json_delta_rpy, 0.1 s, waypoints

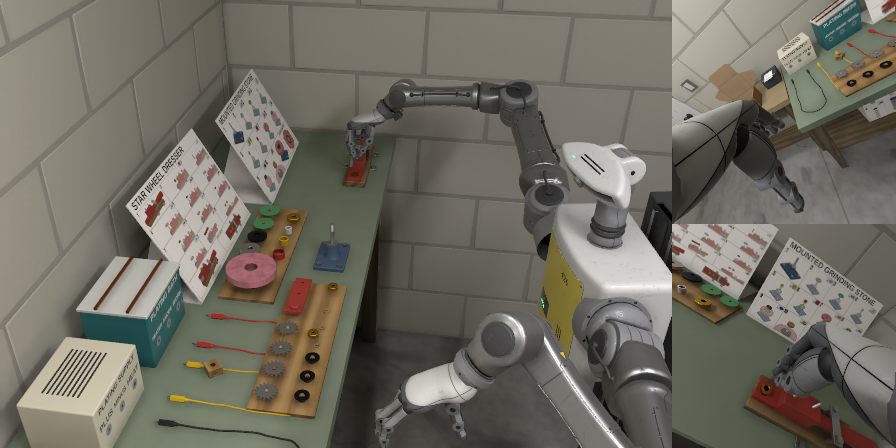R 513 -768 106, 12 8 -99, 98 -17 10, 0, tips 18 47 133, 26 57 136, 6 55 134, -11 45 65. L 462 400 202, 0 0 -100, -100 0 0, 104, tips 9 10 133, 25 -112 135, 7 -113 135, -11 -113 131. Base. Camera 610 1180 1083, -1 -85 -53, -100 2 0

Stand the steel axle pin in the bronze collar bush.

{"right": {"position": {"x": -0.8, "y": 0.1, "z": -12.5}, "rotation": {"roll": 0.0, "pitch": 0.0, "yaw": -0.1}, "grip": 0.01, "thumb": {"thumb_x": -0.7, "thumb_y": 0.4, "thumb_z": -0.4}, "index": {"index_x": -1.3, "index_y": -3.3, "index_z": -1.1}, "middle": {"middle_x": 0.4, "middle_y": 0.0, "middle_z": 0.1}, "ring": {"ring_x": 0.0, "ring_y": -0.2, "ring_z": -0.3}}, "left": {"position": {"x": -0.2, "y": 0.2, "z": 0.0}, "rotation": {"roll": 0.0, "pitch": -0.1, "yaw": 0.0}}}
